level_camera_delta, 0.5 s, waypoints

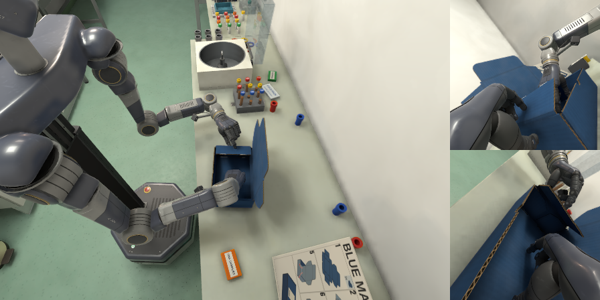R 36 823 380, 22 98 -1, 8 -1 100, 63, tips 13 -6 124, 13 98 126, 6 45 63, -10 43 56, -22 42 51. L 27 756 546, 37 66 -65, -32 75 58, 29, tips 15 -16 124, 15 -78 126, 6 -43 75, -10 -41 66, -22 -39 60. Base. Camera 838, 0 82 57, 100 0 0

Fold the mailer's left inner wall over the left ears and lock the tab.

R500516498499500502485t502513502i502488502m500500500r500500500l500500500 L502507485528520512499t500498500i500501500m500500499r500500500l500501500 B500500500
